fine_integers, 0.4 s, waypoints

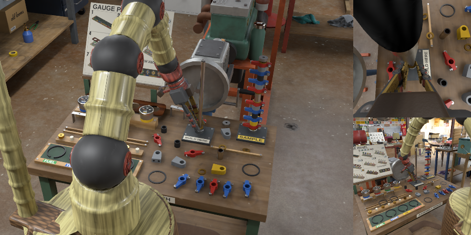R 699 12 827, 7 -43 -90, -99 -15 0, 24. Camera -550 -412 1806, 75 31 -59, 39 -92 2
69857,1205,82711,21258,-18302,4947,2428

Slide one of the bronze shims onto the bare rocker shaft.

69980,946,82762,21238,-18295,4978,4303
